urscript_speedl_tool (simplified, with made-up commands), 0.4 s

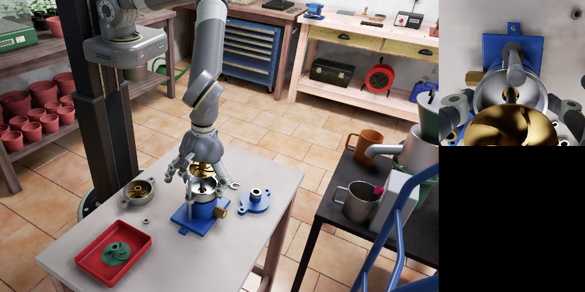R -20 601 662, 0 100 0, -86 0 51, 84, tips 0 -56 176, 30 95 177, 0 51 178, -30 108 170. Camera 713, 3 58 82, 100 -5 0

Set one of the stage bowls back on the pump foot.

speedl(in_tool([0.001, 0.001, 0.020, 0.00, 0.00, 0.00]), a=5)
rq_move(123)
set_thumb([0.000, -0.086, 0.015])
set_index([0.000, 0.000, 0.000])
set_middle([0.000, 0.126, 0.039])
set_ring([0.000, 0.000, 0.000])
